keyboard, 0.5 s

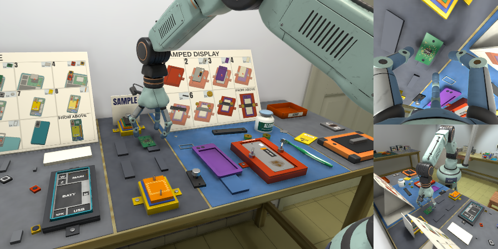R -92 349 722, -1 100 1, 91 0 40, 71, tips 0 -56 146, 33 19 147, -32 18 147. Camera 393, 2 41 91, 100 -4 0

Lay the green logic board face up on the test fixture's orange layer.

> a1 f21
